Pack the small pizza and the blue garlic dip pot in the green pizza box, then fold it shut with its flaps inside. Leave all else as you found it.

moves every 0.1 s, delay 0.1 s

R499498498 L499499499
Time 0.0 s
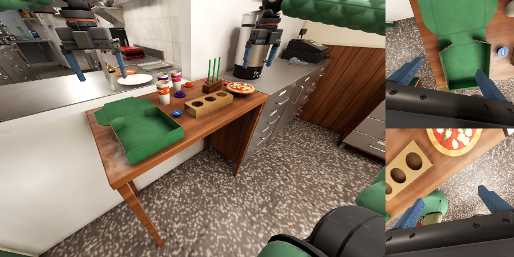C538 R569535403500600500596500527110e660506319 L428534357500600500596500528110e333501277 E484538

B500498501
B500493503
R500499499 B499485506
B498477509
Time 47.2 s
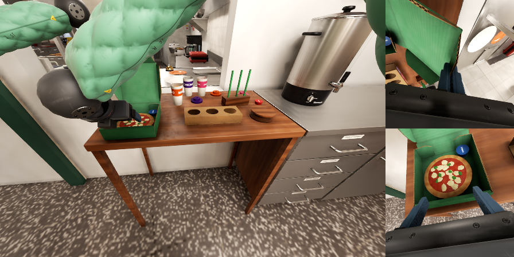C536 R440564345492572569599501511091e548453316 L426525421544571554491443582002e326523299 E502536

R501525501 L503494487503500500500
R500511506499500500500 L503493483504500500500
R500502506 L504492479505500500500
R500500504 L505492474506500500500
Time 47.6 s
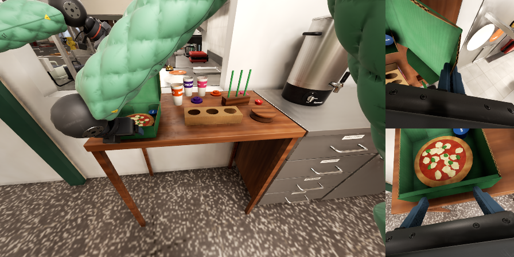C536 R440575344493574567599500511091e544458320 L427524417544569557491440579002e324523295 E502536

L505493468507500500500e488507479
R501499501 L505494463509501500500
L505496460509501500500
L506498458509501501500
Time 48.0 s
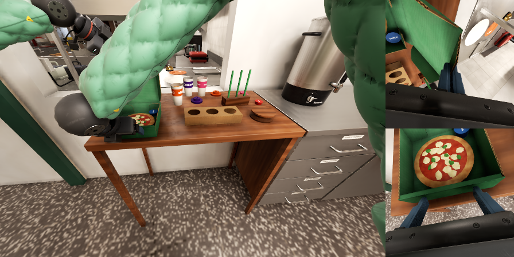C536 R440575345493575566599500511091e544459322 L428521407543564564491433573002e319526287 E502536

L506501458509501501500
L506504458509501501500
L506507459509501500500e488518471
L506509460509501500500e490518472
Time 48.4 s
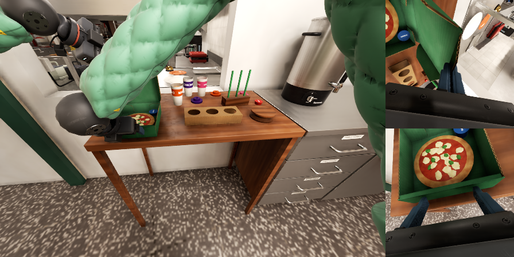C536 R440575345493575566599500511091e545459322 L430521390542555573493422563002e313532276 E502536

L506509464508500501500e491516475
R501498498500500500497 L505509470507501501500
R504494495 L504506481504501500500
R508488492499501501497 L503503489502500500500
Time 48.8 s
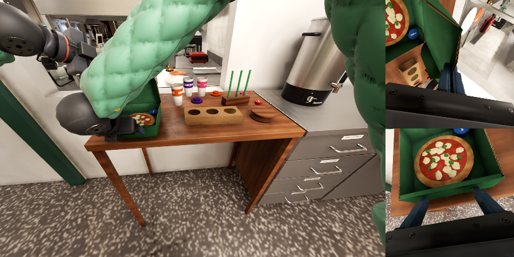C536 R440575346493575566599500511091e545459322 L431524375541545579494415552002e310539265 E502536

R517475493496502502500e525493496 L502501495
R525462497493504502496e543491495
R533451503490505503500e558495497
R536449510488506504495e564502500
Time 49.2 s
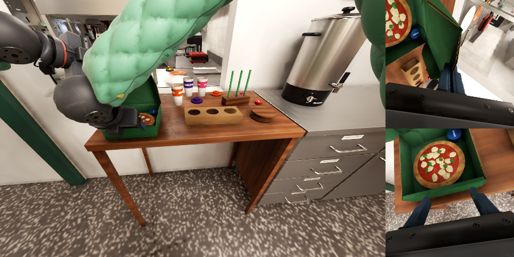C536 R446566344493578562600503508081e556455320 L432526371541543581494413549002e309540264 E502536

R537449518486508505500e565509503
R537451523484509505496e560516506
R536453529482510505500e554522510
R534458533480510506496e544526513
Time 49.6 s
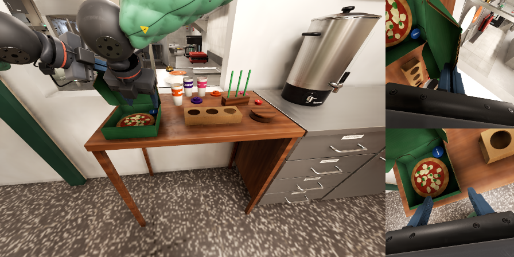C536 R460545350493588547599510496072e584457319 L432526371541543580494413549002e308540263 E502536

R530463539478512507500e533529517
R526468544476513507495e522532522
R516479547474514507500e506535529
R506489548473514508494e494537534
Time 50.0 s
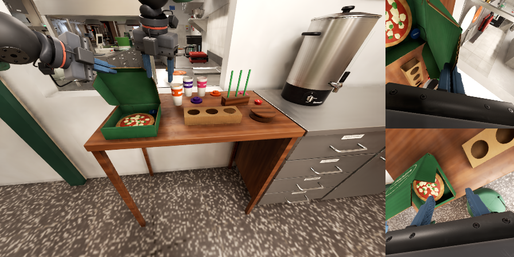C536 R473530366490598518596515476063e600468324 L431526371541543580494413549002e308540263 E502536

R490504543475513508500e480537537
R479514534480511507500
R476518521485509505500
R482513509492505503500
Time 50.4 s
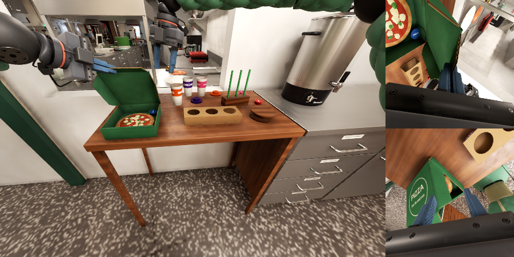C536 R470530384479597485588512454057e595482337 L431526371541543580494413549002e308541262 E502536

R491506502497502501500
R498501500499501500497
hold
R501499499501500500497
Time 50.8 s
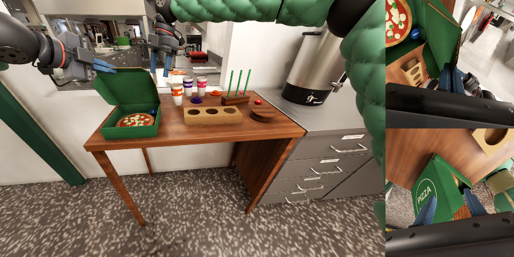C536 R465534387476595478585510449057e591487341 L431526370541543580494413549002e308541262 E502536

R501499499
hold
hold
R499502497
